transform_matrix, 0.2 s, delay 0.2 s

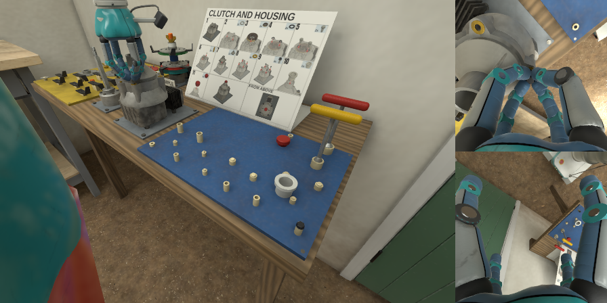R 383 -249 1301, 0 0 -100, 0 100 0, 126, tips 0 -73 123, 72 0 123, 0 72 123, -72 0 123. L 295 565 950, 0 1 -100, 15 -99 -1, 7, tips 0 9 122, 10 0 123, 0 -11 122, -10 0 122. Base. Head 47 37. Camera 135 63 1089, 54 58 -61, 73 -68 0
right matrix: -1.000 0.000 -0.002 0.383 0.000 1.000 0.000 -0.249 0.002 0.000 -1.000 1.301; gripper: 0.126; thumb: 0.000 -0.073 0.123; index: 0.072 0.000 0.123; middle: 0.000 0.072 0.123; ring: -0.072 0.000 0.123
left matrix: 0.989 0.149 0.001 0.295 0.149 -0.989 0.011 0.565 0.002 -0.010 -1.000 0.950; gripper: 0.007; thumb: 0.000 0.009 0.122; index: 0.010 0.000 0.123; middle: 0.000 -0.011 0.122; ring: -0.010 0.000 0.122
base: 0.000 0.000 0.000
head: 0.823 0.653

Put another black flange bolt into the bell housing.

right matrix: -1.000 0.000 -0.001 0.383 0.000 1.000 0.000 -0.249 0.001 0.000 -1.000 1.301
left matrix: 0.989 0.149 0.000 0.295 0.149 -0.989 0.011 0.565 0.002 -0.010 -1.000 0.947; gripper: 0.000; thumb: 0.000 0.005 0.120; index: 0.002 0.001 0.119; middle: 0.000 -0.004 0.119; ring: -0.004 0.001 0.119
head: 0.822 0.652
